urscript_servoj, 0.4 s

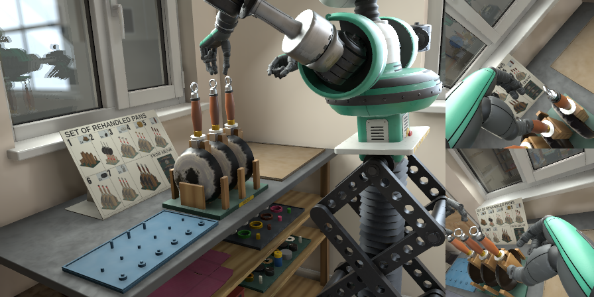R joints 76 105 -71 137 131 -25 32, 389 -182 384, 1 88 -47, 100 -2 0, 21, tips 14 22 125, 15 72 126, 6 43 74, -10 40 66, -22 39 59. L joints 139 42 -111 114 93 -64 55, 468 64 413, 1 -1 -100, -95 30 -1, 43, tips 14 -18 124, 23 -76 126, 6 -76 125, -10 -40 66, -22 -39 60. Torso joints 288. Base. Camera -275 1144 490, 55 -80 -25, -83 -56 -6
servoj([1.3323, 1.8359, -1.2317, 2.3898, 2.2924, -0.4414, 0.5516]) # right
rq_move(199) # right
set_thumb([0.014, 0.022, 0.125]) # right
set_index([0.015, 0.072, 0.126]) # right
set_middle([0.006, 0.043, 0.074]) # right
set_ring([-0.010, 0.040, 0.066]) # right
set_little([-0.022, 0.039, 0.059]) # right
servoj([2.4231, 0.7344, -1.9356, 1.9834, 1.6256, -1.1086, 0.9663]) # left
rq_move(141) # left
set_thumb([0.014, -0.018, 0.124]) # left
set_index([0.023, -0.076, 0.126]) # left
set_middle([0.006, -0.076, 0.125]) # left
set_ring([-0.010, -0.040, 0.066]) # left
set_little([-0.022, -0.039, 0.060]) # left
set_torso([0.288])
set_base([0.000, 0.000, 0.0000])

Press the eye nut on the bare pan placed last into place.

servoj([1.3286, 1.8335, -1.2350, 2.3898, 2.2889, -0.4372, 0.5510]) # right
set_little([-0.021, 0.040, 0.059]) # right
servoj([2.4243, 0.5827, -1.9123, 1.9071, 1.6503, -1.1223, 1.0412]) # left
rq_move(138) # left
set_thumb([0.015, -0.017, 0.124]) # left
set_little([-0.021, -0.039, 0.060]) # left
set_torso([0.289])
set_base([0.000, 0.000, -0.0003])
